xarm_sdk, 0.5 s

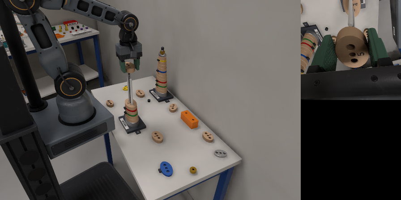R 298 -64 320, 0 0 -100, -98 21 0, 49. Base. Camera -155 -781 723, 51 65 -56, 79 -62 0
arm.set_servo_cartesian([298.0, -64.0, 319.8, -180.0, 0.1, -102.3])
arm.set_gripper_position(446)
base.move(0.0, 0.0, 0.0)

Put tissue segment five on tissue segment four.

arm.set_servo_cartesian([297.8, -63.9, 304.4, -180.0, 0.1, -102.3])
arm.set_gripper_position(437)
